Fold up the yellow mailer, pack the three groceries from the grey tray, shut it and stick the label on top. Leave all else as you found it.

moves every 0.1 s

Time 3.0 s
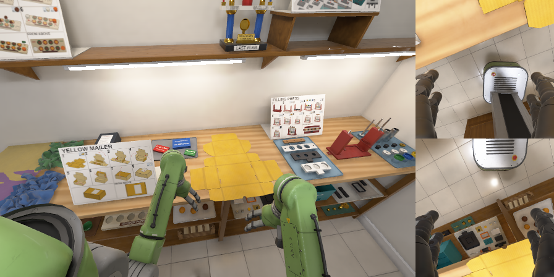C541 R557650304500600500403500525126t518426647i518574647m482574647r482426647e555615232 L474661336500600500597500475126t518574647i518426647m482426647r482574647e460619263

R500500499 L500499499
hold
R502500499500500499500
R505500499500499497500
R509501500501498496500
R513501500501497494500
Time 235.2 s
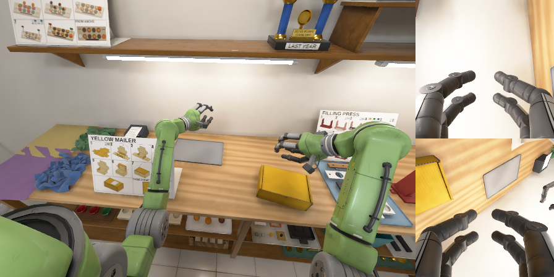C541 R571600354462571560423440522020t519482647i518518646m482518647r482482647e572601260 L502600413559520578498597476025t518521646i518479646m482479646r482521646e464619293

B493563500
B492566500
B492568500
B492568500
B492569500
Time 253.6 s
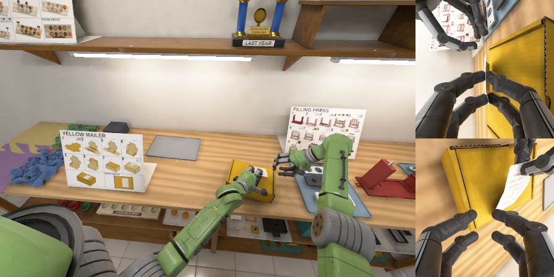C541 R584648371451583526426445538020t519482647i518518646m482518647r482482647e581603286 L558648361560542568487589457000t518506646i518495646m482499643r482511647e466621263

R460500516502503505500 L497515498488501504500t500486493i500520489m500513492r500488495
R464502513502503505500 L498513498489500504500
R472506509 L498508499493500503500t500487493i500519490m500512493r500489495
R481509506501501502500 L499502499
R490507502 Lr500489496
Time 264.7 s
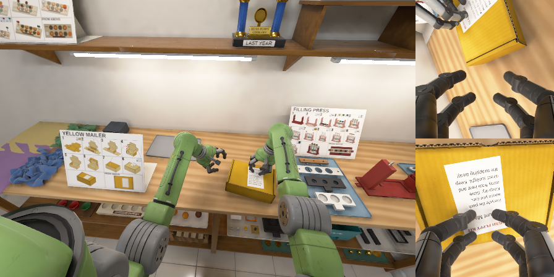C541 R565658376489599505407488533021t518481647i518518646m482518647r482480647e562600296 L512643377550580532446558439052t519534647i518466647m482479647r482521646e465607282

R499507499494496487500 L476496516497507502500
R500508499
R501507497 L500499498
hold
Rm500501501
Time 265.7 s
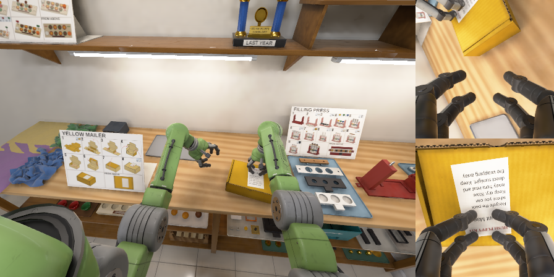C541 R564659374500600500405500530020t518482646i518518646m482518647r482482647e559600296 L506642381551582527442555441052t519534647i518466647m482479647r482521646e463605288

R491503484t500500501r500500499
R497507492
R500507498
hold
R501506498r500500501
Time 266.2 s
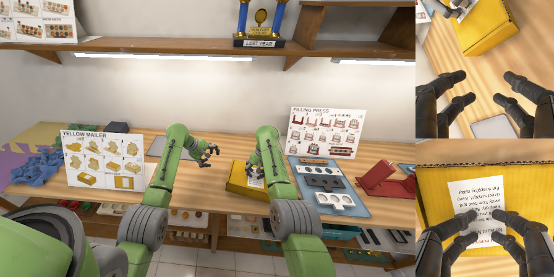C541 R562660371500600501405500530020t518482647i518518646m482517646r482482646e558603294 L506642381551582527442556441052t519534647i518466647m482479647r482521646e464605289

R501505498
R501501498
R501497496m500502501r500500501
R503496487
R505497479
R503503483m500499500
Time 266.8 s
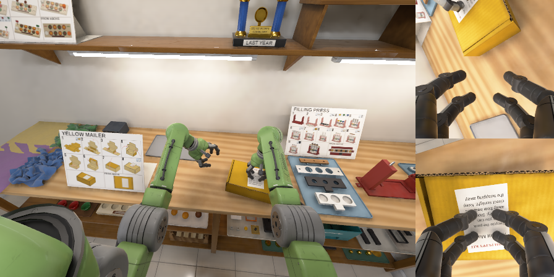C541 R562659366500600500405500530020t518482647i518518646m482519647r482482647e558604288 L506642381551582527442555441052t519534647i518466647m482479647r482521646e463605288

R501507493m500499500
R500507499
hold
hold
hold
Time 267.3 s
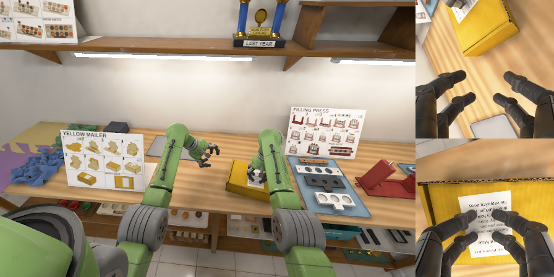C541 R563660365501600501405500530020t518482647i518518646m482518646r482481647e558605288 L506642381551582527442556441052t519534647i518466647m482479647r482521646e464605290

R501501499r500501500
R500497497
R494496489
R488497481
R490503484
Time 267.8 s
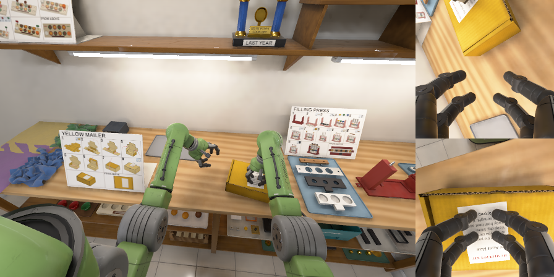C541 R560659360500600500405500530020t518482647i518518646m482518647r482482647e557606283 L506642381551582527442555441052t519534647i518466647m482479647r482521646e463605288

R496507492
R499507499
Rm500501500
hold
R501505499r500500501
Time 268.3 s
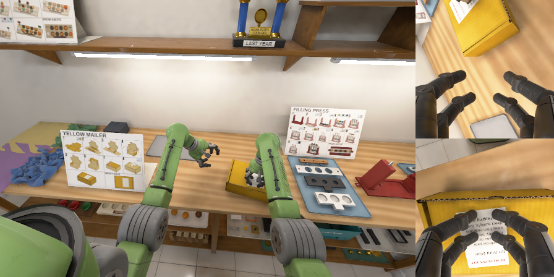C541 R560660360501600501405500531020t518482647i518518646m482517646r482482646e557607283 L506642382551582527442556441052t519534647i518466647m482479647r482521646e464605290

R501500499m500502501
R500496499
R500495499r500499501
hold
Rm500499500
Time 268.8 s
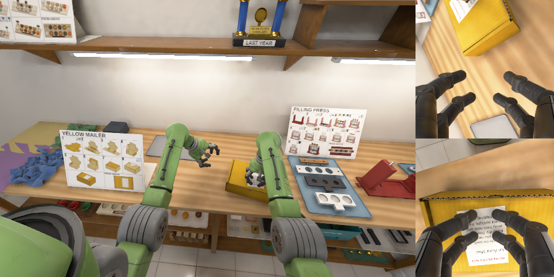C541 R559659359500600500405500530020t518482647i518518646m482519647r482482647e556606283 L506642381551582527442555441052t519534647i518466647m482479647r482521646e463605289

R500499498
hold
hold
hold
R501500499r500500499
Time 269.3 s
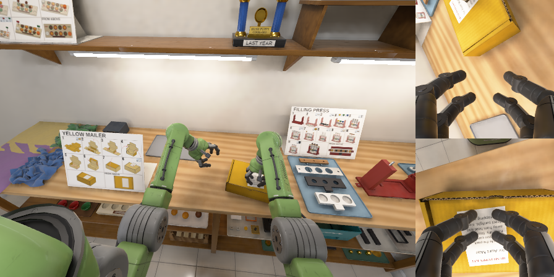C541 R559659359500600500405500530020t518482647i518518646m482518647r482482647e556606283 L506642381551582527442555441052t519534647i518466647m482479647r482521646e463605289

hold
hold
hold
R507482498501500501500t500495500i500505500m500505500r500495500
R516466496503500503500t500489500i500511500m500511500r500489500
R529468492506500505500t500486500i500514500m500514500r500486500
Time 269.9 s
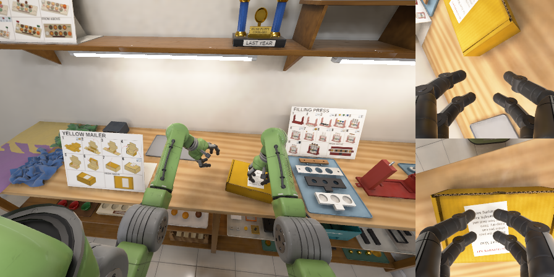C541 R563652359498600502405498530029t518477647i518522646m482522647r482478646e558604282 L506642381551582527442555441052t519534647i518466647m482479647r482521646e464605288

R540479488507501507500m500511500
R549487486509501509500 L500499498500500500500
R554491485510501509500
R555493485510501509500
R554492485510501510500
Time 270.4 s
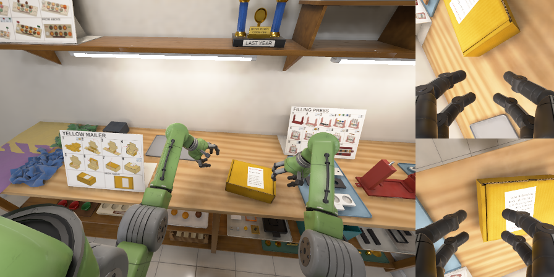C541 R588645353483597519407478530049t518467647i518533646m482533647r482467646e571605273 L505642381551582527442555441052t519534647i518466647m482479647r482521646e463605289

R553492485510501510500
R550493486510501509500
R531495491506501505500
hold
R499499499
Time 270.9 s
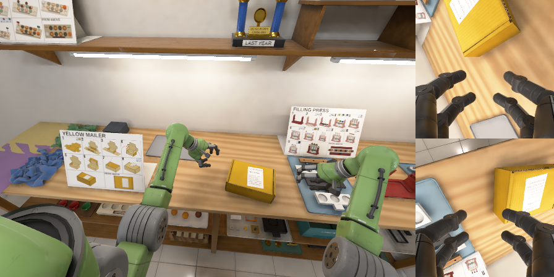C541 R607642349471591531411462527049t518467647i518533646m482533647r482467646e581605269 L505642381551582527442555441052t519534647i518466647m482479647r482521646e463605289

hold
hold
hold
hold
R499499499
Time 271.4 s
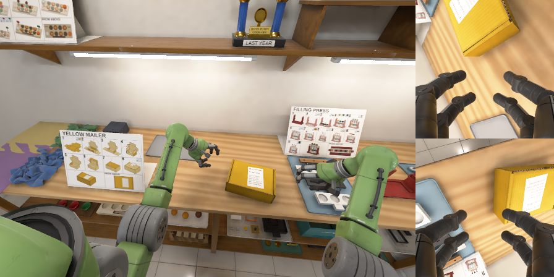C541 R607642349472591531411463527049t518467647i518533646m482533647r482467646e581605269 L505642381551582527442555441052t519534647i518466647m482479647r482521646e463605289

hold
hold
hold
hold
hold
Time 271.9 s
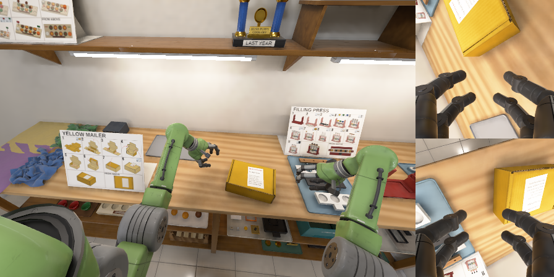C541 R607642349472591531411463528049t518467647i518533646m482533647r482467646e581605269 L505642381551582527442555441052t519534647i518466647m482479647r482521646e463605289

hold
hold
hold
hold
hold
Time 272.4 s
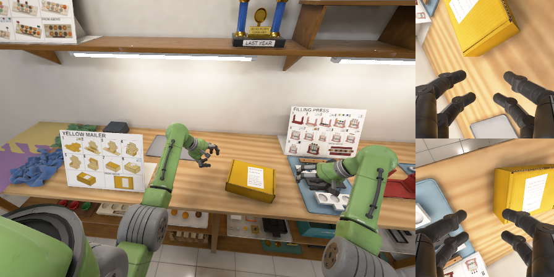C541 R607642349472591531411463528049t518467647i518533646m482533647r482467646e581605269 L505642381551582527442555441052t519534647i518466647m482479647r482521646e463605289

done
